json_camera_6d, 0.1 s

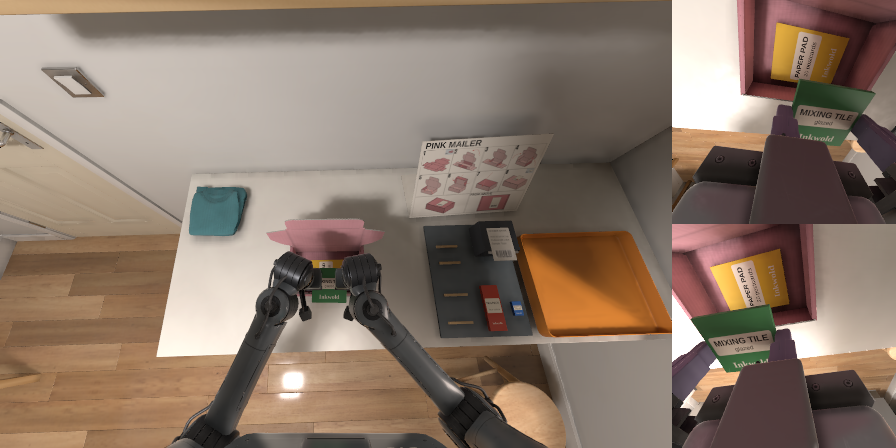R 39 179 766, -6 37 93, 100 2 6, 0. L -78 179 764, 7 37 93, 100 -2 -6, 0. Base. Head 0 69. Camera 932, 0 -36 -93
{"right": {"position": [0.039, 0.179, 0.766], "rotation": [-0.001, -0.930, 0.367, 0.998, 0.023, 0.059], "gripper": 0.000}, "left": {"position": [-0.078, 0.179, 0.764], "rotation": [0.001, -0.928, 0.373, 0.998, -0.025, -0.064], "gripper": 0.000}, "base": [0.000, 0.000, 0.000], "head": [0.001, 1.200]}

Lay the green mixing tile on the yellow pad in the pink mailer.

{"right": {"position": [0.036, 0.178, 0.764], "rotation": [-0.006, -0.931, 0.365, 0.997, 0.024, 0.077], "gripper": 0.000}, "left": {"position": [-0.071, 0.178, 0.763], "rotation": [0.004, -0.930, 0.368, 0.996, -0.027, -0.080], "gripper": 0.000}, "base": [-0.002, 0.005, 0.005], "head": [0.001, 1.199]}
